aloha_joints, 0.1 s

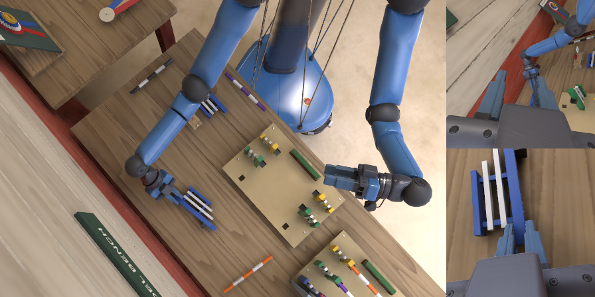R joints 34 40 50 40 -89 -89, 642 -426 21, 37 53 -76, 81 -58 0, 15. L joints 2 44 88 93 -104 -95, 581 20 409, -17 -98 -12, -66 20 -72, 40. Torso joints 619. Base. Camera 728 -261 1506, -18 -1 -98, -5 100 0
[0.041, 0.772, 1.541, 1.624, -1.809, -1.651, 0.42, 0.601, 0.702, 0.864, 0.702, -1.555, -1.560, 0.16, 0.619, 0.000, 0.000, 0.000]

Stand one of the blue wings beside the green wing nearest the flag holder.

[0.017, 0.760, 1.564, 1.601, -1.785, -1.650, 0.42, 0.602, 0.701, 0.876, 0.702, -1.565, -1.553, 0.00, 0.619, 0.000, 0.000, 0.000]
